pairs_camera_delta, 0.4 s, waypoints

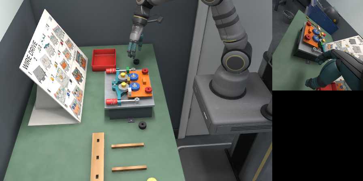R 0 -168 1187, 0 75 66, -47 58 -67, 54, tips 12 7 105, 20 74 105, 5 74 105. Base. Camera 1583, 0 -76 -66

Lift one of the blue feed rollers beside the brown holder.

position x=-4 y=+81 z=-124 rotation rx=-0.2 ry=-21.0 rz=-18.2 grip=-8 thumb thumb_x=+0 thumb_y=+2 thumb_z=+0 index index_x=+0 index_y=-3 index_z=+0 middle middle_x=+0 middle_y=-3 middle_z=+0 | base forward=+0 left=+0 turn_left=+0.0
